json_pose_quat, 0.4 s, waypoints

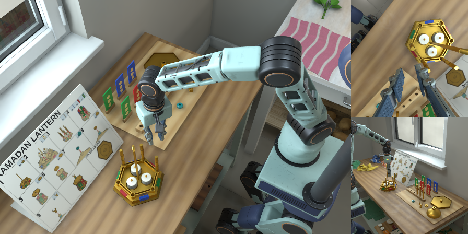R 456 205 199, 1 0 -100, 53 85 0, 28. Base. Camera 70 757 1242, 29 -51 -81, -87 -50 1
{"arm": {"position": [0.456, 0.205, 0.199], "rotation": [0.003, 0.278, 0.961, 0.001], "gripper": 0.028}, "base": [0.000, 0.000, 0.000]}

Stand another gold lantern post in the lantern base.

{"arm": {"position": [0.532, 0.079, 0.188], "rotation": [0.003, 0.316, 0.949, -0.001], "gripper": 0.029}}
